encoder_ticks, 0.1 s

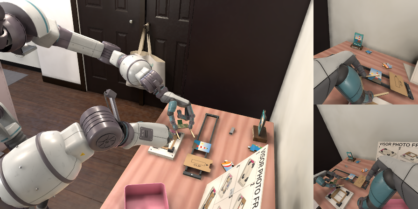R joints 66 47 -28 106 76 -66 43, 751 -171 241, -9 66 -74, 99 13 -1, 37, tips 22 18 153, 21 97 154, 8 54 93. L joints 69 49 -56 105 30 -47 98, 819 149 72, 29 -64 -71, -91 -41 0, 29, tips 22 -24 153, 22 -92 155, 9 -55 79. Torso joints 472. Base. Camera 878 -798 776, -16 83 -54, 97 22 4
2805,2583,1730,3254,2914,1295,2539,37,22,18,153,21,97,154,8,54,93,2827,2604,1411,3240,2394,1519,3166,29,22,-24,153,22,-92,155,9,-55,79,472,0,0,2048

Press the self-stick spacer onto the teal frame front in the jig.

2803,2583,1729,3253,2914,1295,2538,37,21,18,153,21,97,154,8,54,93,2874,2640,1352,3225,2547,1612,3025,14,22,-32,152,23,-83,153,9,-55,79,473,0,0,2048
